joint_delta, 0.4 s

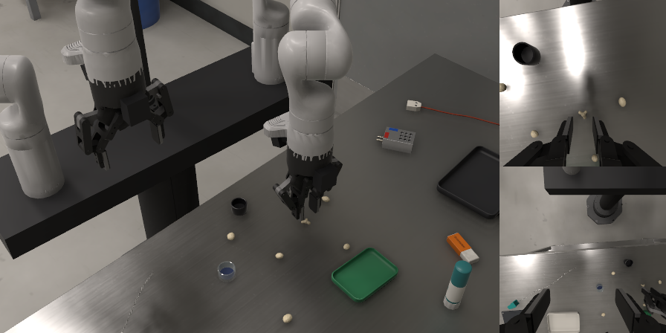R joints -39 32 -81 81 32 93 142, 466 -280 236, 0 0 -100, 0 100 0, 85. L joints 28 54 -16 48 13 80 144, 594 -30 50, 0 0 -100, 7 100 0, 28. Camera 1144 -566 855, -59 44 -68, 62 79 -2

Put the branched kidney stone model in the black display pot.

L496510495524508467519500
